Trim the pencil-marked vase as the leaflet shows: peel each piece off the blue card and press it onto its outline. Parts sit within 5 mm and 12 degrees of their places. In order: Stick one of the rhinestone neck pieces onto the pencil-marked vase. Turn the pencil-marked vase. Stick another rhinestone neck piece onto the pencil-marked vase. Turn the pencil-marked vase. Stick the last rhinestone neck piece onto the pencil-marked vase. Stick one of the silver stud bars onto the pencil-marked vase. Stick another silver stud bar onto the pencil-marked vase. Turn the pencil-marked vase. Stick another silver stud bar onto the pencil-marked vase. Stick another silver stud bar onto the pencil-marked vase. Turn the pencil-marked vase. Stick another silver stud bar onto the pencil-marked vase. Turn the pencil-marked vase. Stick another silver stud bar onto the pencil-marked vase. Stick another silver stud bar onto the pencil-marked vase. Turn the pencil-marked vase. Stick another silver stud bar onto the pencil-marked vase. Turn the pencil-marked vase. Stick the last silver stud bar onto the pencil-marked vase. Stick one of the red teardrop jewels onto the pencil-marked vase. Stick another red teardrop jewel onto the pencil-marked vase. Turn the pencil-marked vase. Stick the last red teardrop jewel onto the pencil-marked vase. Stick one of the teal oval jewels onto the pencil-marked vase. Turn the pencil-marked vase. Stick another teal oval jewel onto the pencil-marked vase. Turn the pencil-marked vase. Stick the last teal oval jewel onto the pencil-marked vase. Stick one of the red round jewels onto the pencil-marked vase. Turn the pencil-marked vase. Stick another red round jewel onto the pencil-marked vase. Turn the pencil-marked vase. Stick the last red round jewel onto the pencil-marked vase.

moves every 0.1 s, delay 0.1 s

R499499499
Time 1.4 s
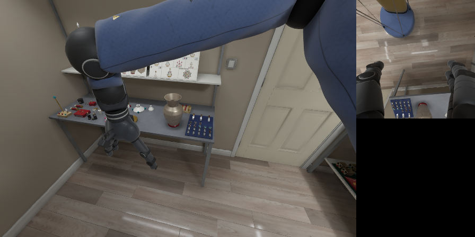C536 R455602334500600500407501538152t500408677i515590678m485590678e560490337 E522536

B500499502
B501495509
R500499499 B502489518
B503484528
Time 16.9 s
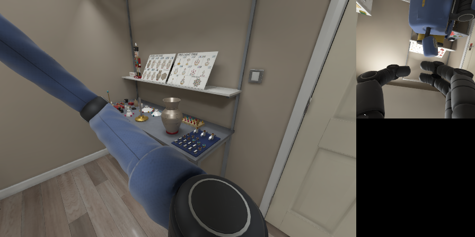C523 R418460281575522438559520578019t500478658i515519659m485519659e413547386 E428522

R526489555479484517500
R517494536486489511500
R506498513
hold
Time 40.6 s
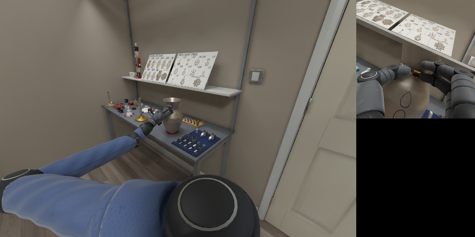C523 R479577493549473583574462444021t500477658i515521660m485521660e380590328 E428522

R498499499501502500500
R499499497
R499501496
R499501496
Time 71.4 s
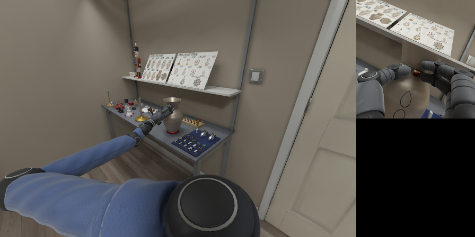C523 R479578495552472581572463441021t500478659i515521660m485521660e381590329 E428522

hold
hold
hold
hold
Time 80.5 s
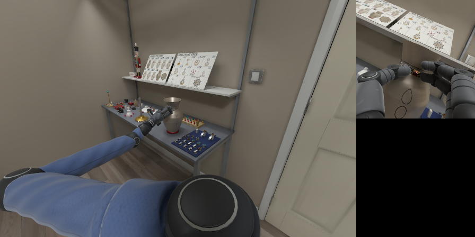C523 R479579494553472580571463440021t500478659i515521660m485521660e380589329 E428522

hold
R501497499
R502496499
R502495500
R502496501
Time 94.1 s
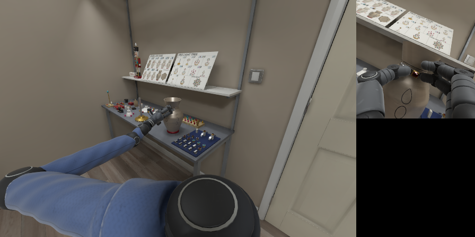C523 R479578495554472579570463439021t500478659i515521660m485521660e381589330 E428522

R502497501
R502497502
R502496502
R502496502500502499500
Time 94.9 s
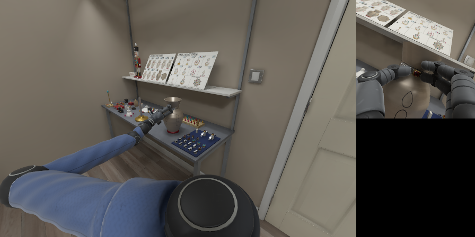C523 R480578497554472579570463439020t500478658i515521660m485521660e381589331 E428522

R499497500501504499500
R500498500500501500500
R503498498499496501500t500499501
R503498497500497501500
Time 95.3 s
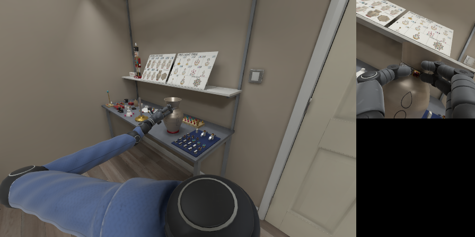C523 R480578497554472579570462439021t500478658i515521660m485521660e381589331 E428522

R501498498501501500500e501499503
R499499499e500498502
R499499498e500501500
R499500497
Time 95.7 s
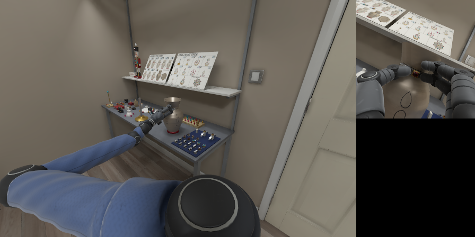C523 R479578496554472579570463439021t500477659i515521660m485521660e381588331 E428522

R499501496
hold
hold
hold
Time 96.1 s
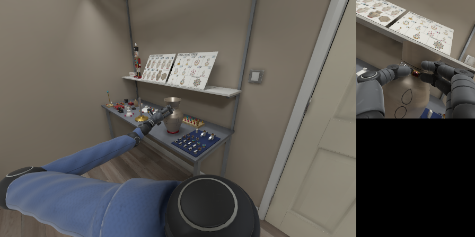C523 R479579495554472579570463439021t500477659i515521660m485521660e381589330 E428522

hold
R501497500
R502496501
R503495501
R502496501501502500500
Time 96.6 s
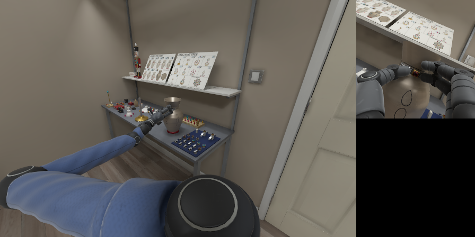C523 R479578496554472579570463439021t500477659i515521660m485521660e381589331 E428522

R501497502501503500500
R502497500500499500500
R504497498498495501500
R502497498500499500500
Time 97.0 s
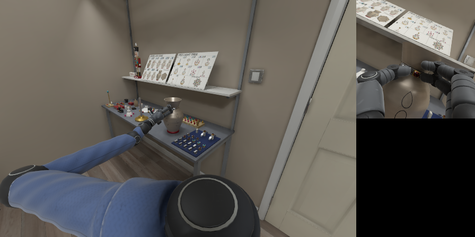C523 R480578497555472579569463438021t500478658i515521660m485521660e381589331 E428522

R500497500501504499500
R500499501500501500500
R503498498499496501500
R503498497500497501500t500500501
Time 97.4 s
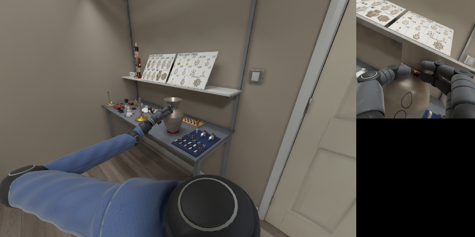C523 R480578497554472579570463439021t500478658i515521660m485521660e381589331 E428522

R501498498501501500500
R499499499
R499499497
R499500496
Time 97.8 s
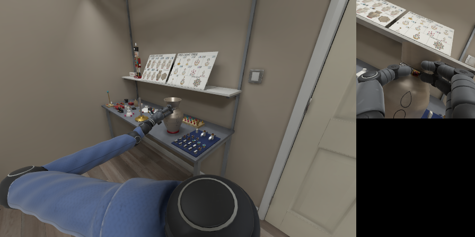C523 R480578496554472580571463439020t500478659i515521660m485521660e381589331 E428522

R499501496
Re500499501
hold
hold
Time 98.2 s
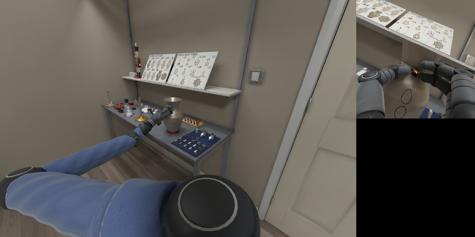C523 R479578495554472580570463439021t500478659i515521660m485521660e381589330 E428522

hold
hold
R501498500
R501497501
R502496501
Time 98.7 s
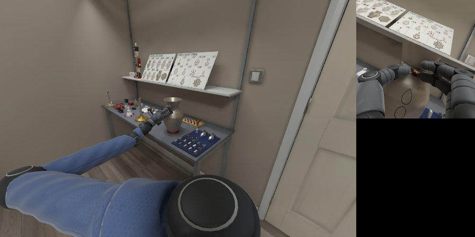C523 R479578496554472580570463439021t500478659i515521660m485521660e381589330 E428522

R502496501500501500500
R501497502501502499500
R500497502501503499500t500499500
R503497500500499500500
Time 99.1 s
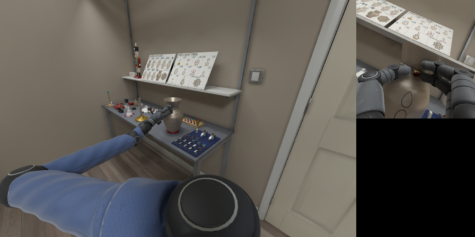C523 R479578497555471578569463438020t500478659i515521660m485521660e381589331 E428522

R504497498498495501500t500499500
R503497498500498501500
R499497500501504500500
R500498500500501500500
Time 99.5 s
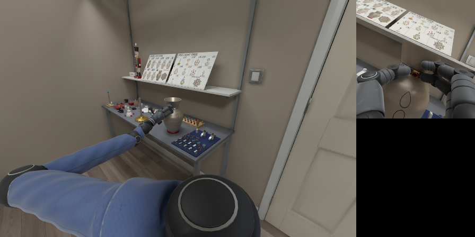C523 R480577497554472580571463439021t500478658i515521660m485521660e381588331 E428522

R503498498499496500500
R503498497500497500500
R501498499501501500500
R499499499501502500500
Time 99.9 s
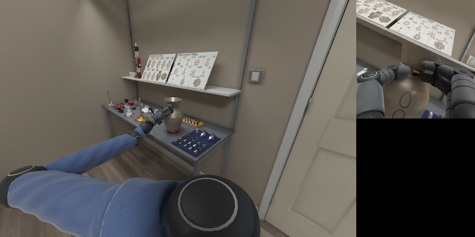C523 R480577496553472580571463441021t500478658i515521660m485521660e381589331 E428522

R499499497
R499500496
R499501496
hold
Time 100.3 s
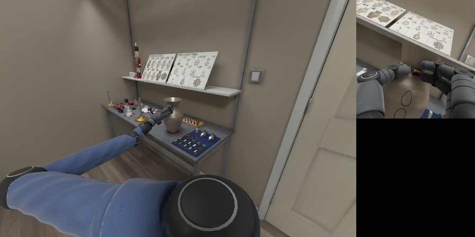C523 R479578496554472579570463439021t500477658i515521660m485521660e381589330 E428522

hold
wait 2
R501497500
R502496501
R502496502
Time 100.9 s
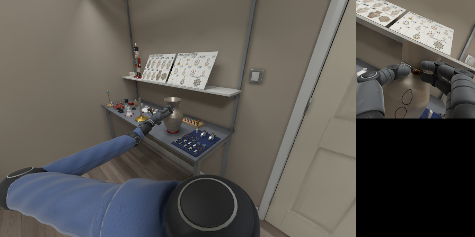C523 R479578496554472579570463439021t500477658i515521660m485521660e381590330 E428522

R501496502500501500500
R500497501501502499500e502500506
R502497499500499500500e501498504
R504497498499496501500
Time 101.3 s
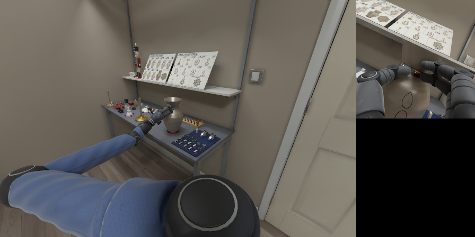C523 R479578497555471579569463438021t500477658i515521660m485522660e381589331 E428522

R502497499500499501500m500499500
R500498500501503499500
R500499500500501500500
R503498498499496501500
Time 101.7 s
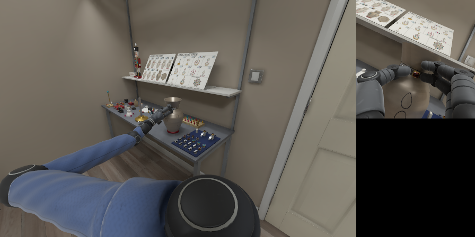C523 R479577497554472579570463439021t500478658i515521660m485521660e381589332 E428522

R503497498499497501500
R501498499500501500500
R498499499501502499500
R498500497
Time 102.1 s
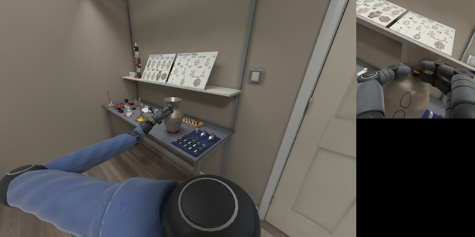C523 R480577497553473580571463440020t500478658i515521660m485521660e381588331 E428522

R499500496
R500501496
R500500497
hold
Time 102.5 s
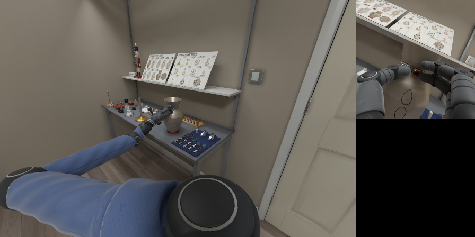C523 R479578496553472580571463440021t500477658i515521660m485521660e381589330 E428522

hold
hold
R498499494t500499500i500502500m500502500
R495499489
R490498483t500499500e495497485
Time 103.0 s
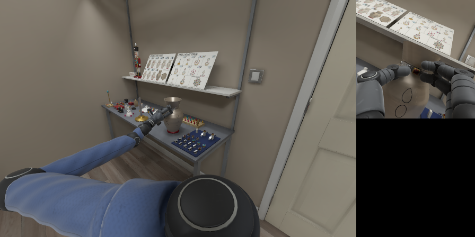C523 R478579494553472580571463440022t500477658i515522660m485521660e381590329 E428522

R488498481
R493498486
R498499494
hold
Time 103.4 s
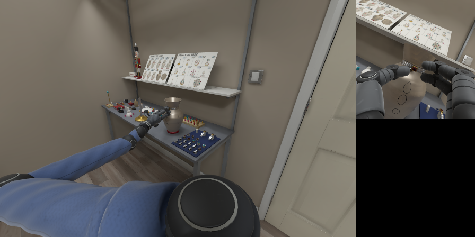C522 R475579489553472580571463440024t500476659i515523660m485522660e378589322 E428522

hold
R504489494495498502500t500496500i500504500m500504500
R507481490490496503500t500487502i500512500m500512500
R508472490485494505500t500485508i500520513m500520513
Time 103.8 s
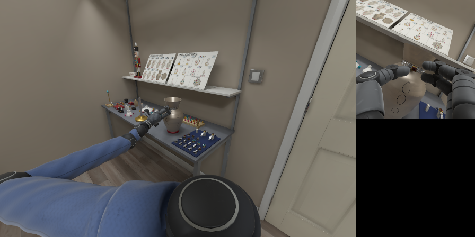C523 R476577487552476582572461443028t500474659i515525660m485524660e378586321 E428522

R507472495481493505500t500478517i500523517m500523517e494435498
R506472501480493506500t500475515i500525514m500525514
R504475506480494505500t500473509i500524506m500524506
R503476510480494505500t500474502i500521501m500522501
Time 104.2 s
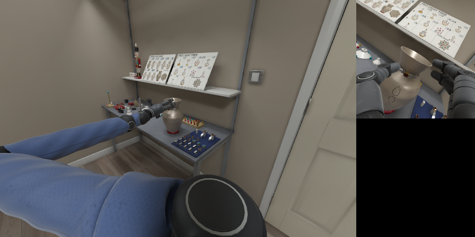C522 R478568487545502589580454461085t500446676i515554677m485554677e375562320 E428522

R502477511479494505500t500475499i500519500m500519500e519410518
R502478513479495506500t500484499i500516500m500515500e526410521
R501479515478495506500i500512500m500511500e533414524
R501479517477494506500t500496500e539420529
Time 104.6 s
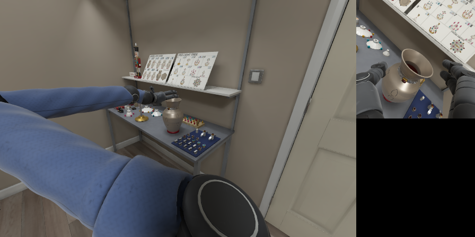C523 R478560493537530588585451481138t500418677i515578678m485578678e381526326 E428522

R502481519476494506500i500502500e547424534
R503482521474494507500t500499500
R504484521473494507500t500501500
R505485520472494508500
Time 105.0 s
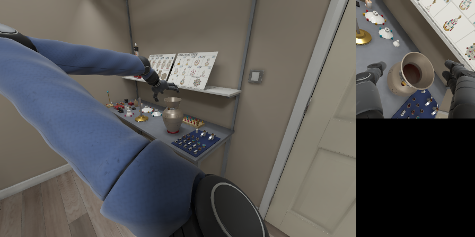C523 R478555500528557577589454501144t500415677i515582678m485582678e399495338 E428522

R506489518471494508500
R508492516471494508500e586457559
R510496512472494508500
R512498508474495508500
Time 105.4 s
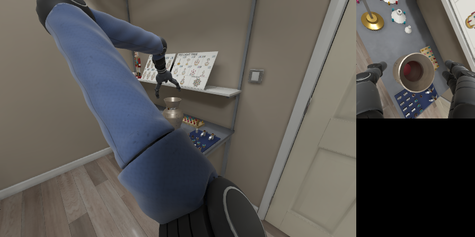C523 R480552508514588545592471527143t500416677i515582678m485582678e428474358 E428522

R512501504476496507500
R513504500478496506500
R513505498480496506500
R512505496484498505500
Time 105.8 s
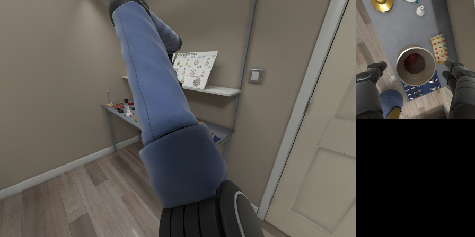C523 R484553508505598518591488539143t500416677i515582678m485582678e462467377 E428522

R510504496488499504500
R504502496
R501500498497500501500
hold
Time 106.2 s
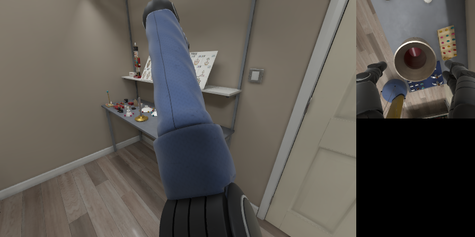C523 R487556507500600501590500543143t500416677i515582678m485582678e483468387 E428522

hold
R502515498
R502529497
R501530498
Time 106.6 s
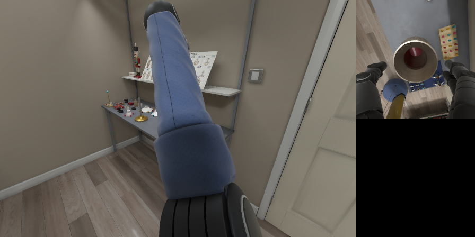C523 R487560507500600500591500543143t500416677i515582678m485582678e484469389 E428522

R501519498
R502508498
hold
hold
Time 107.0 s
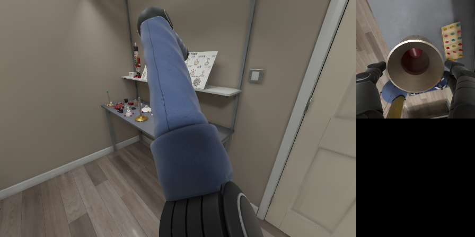C523 R488568506500600500591500542143t500416677i515582678m485582678e478472390 E428522

R500498498t500504500i500496500m500495500
Rt500512500i500488500m500487500
Ri500488500m500487500
Rt500509500i500489500m500495500
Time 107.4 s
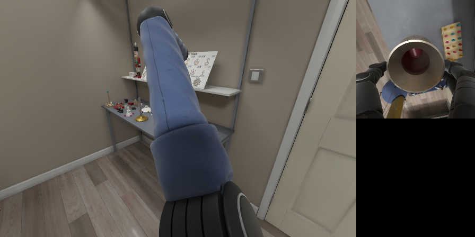C523 R487567506500600500591500542126t500424677i515574678m485573678e478472390 E428522

Rt500495500i500495500m500495500
Rt500497501i500499501m500496501
Rt500506502i500495501m500492501
Rt500516502i500492501m500490501
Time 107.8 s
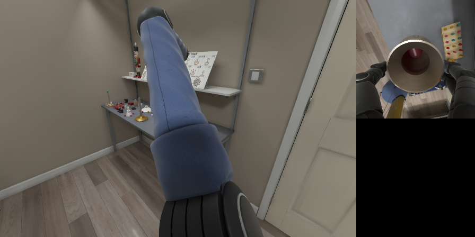C523 R487567506500600500591500542124t500422677i515570678m485568678e478473390 E428522

Rt500516502i500491501m500490501
R500497498501499500500t500518502i500487501m500486501
R500495498m500485501
R500494498
